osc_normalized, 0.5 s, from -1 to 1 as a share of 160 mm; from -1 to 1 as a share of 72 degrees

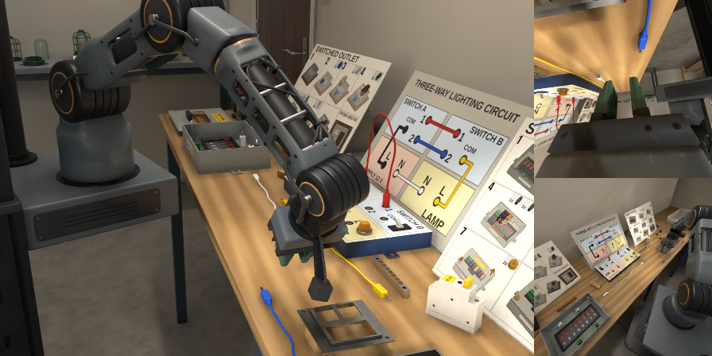R 211 -431 86, 15 61 -78, -97 25 0, 23. Base. Camera -266 -1045 492, 54 77 -35, 82 -57 1

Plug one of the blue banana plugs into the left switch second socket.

[-0.262, -0.191, -0.069, 0.133, -0.037, -0.060, 0.52, 0.000, 0.000, 0.000]
